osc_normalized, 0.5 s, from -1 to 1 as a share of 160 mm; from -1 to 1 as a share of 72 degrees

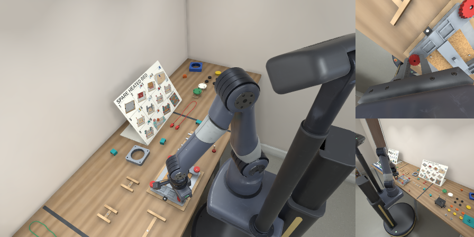R 260 200 879, 0 0 -100, 87 -50 0, 28. Base. Camera 13 554 1753, 39 -60 -70, -87 -49 -6

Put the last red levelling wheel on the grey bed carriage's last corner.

[-0.002, 0.001, 0.000, -0.004, 0.004, -0.002, 0.22, 0.000, 0.000, 0.000]
